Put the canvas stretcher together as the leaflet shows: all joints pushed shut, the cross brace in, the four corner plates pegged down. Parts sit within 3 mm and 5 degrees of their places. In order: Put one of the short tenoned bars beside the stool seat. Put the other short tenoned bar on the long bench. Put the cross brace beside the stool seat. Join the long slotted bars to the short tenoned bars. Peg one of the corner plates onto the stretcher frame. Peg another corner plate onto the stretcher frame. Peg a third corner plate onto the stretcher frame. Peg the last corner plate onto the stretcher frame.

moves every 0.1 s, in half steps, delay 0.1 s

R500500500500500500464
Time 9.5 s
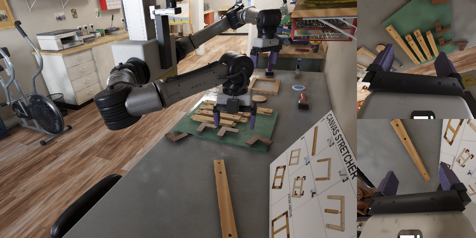C529 R537593394504600502594497465094e456562377 L588576487498600496408497461094e576533569

R497516489506498499500 L499510516497498498500
R491540473514492497500 L499526544493494496500
R484568457524488496500 L498544572491490492500
R479584447528484496500 L497556588489486491500
R479590440531484496500 L499558593487486490500
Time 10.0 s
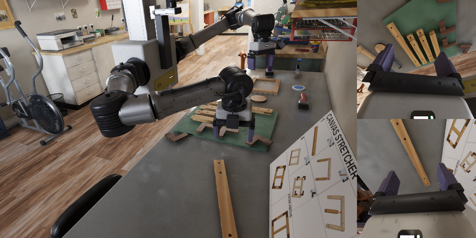C529 R535603387505599514596499471083e452567376 L588582497503600491410499457094e577535579

R478592437532482494500 L499556593487486490500
R478592437534482495500 L497546576488488493500
R478590437532482494500 L498532553492492495500e486516560
R480590438532484494500 L499518528e492508532
R480588441529484495500
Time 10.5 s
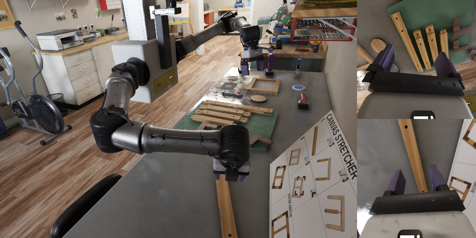C529 R529626371505590543599501487058e449579375 L587594516512598482415501448094e575543604

R485578456521488497500
R492564474513492498500
R496542491e518514504
R499520497
hold
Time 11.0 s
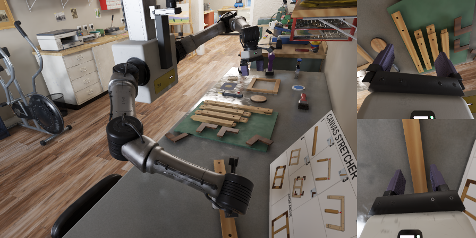C529 R526643363503583556600500495058e456588377 L587594516512598482415501448094e574543606

R501500498
hold
L502500501
hold
R500512500
R500532500
R500544500
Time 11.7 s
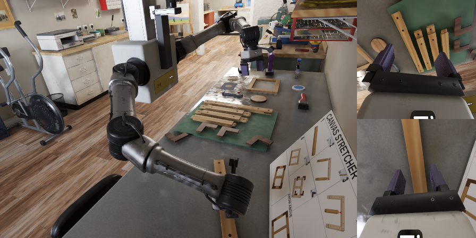C529 R527643363503583556600500494058e456588377 L587594516511598482415501448094e574543606

R499544502
R502532501
hold
hold
R498498499500500500460
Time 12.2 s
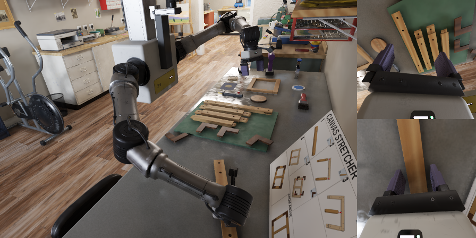C529 R527652363503583556600500494058e458592379 L587594516511598482415501448094e574543606

R498500499500500500460
R500500500500500500460
hold
hold
R500500500500500500460
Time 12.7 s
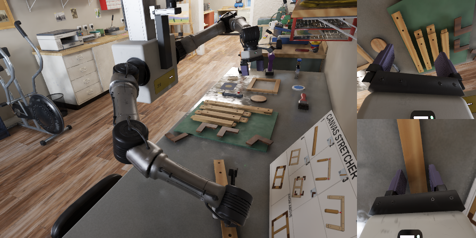C529 R527652363503583556600500494048e458592379 L587594516511598482415501448094e574543606

R500500500500500500460
hold
hold
R500480500
R500450500
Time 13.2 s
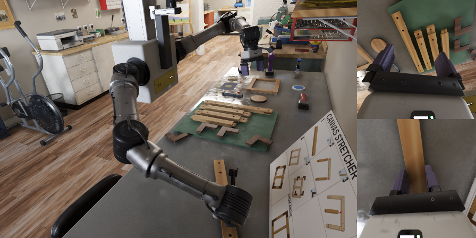C529 R527652363503583556600500494039e458592379 L587594516511598482415501448094e574543606

R499430497
R499430497
R500448500e492474495
R502474501
R502492501
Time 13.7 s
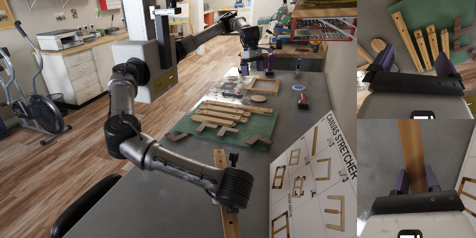C529 R526638363503583555600500494039e455586377 L587594516511598482415501448094e574543606

hold
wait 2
R500498500 L500498500
R500490500e500488500 L500490500e500486500
R500478500e500478500 L500478500e500476500
R501466498e500466500 L500468500e500466500
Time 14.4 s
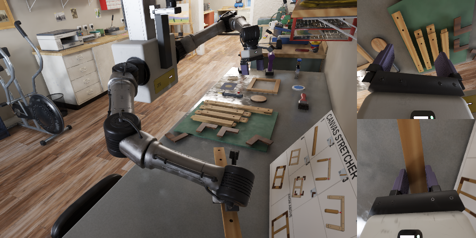C529 R527636363503583556600500494039e455584377 L587593516511598482415501448094e574542606

R500460500e498462499 L500462500e500462500
R500450500e498456499 L500450500e500456500
R500446500e498452499 L501446498e498452499
R501452498e498456499 L501454498e500456500
R500458500e500460500 L500460500e500460500
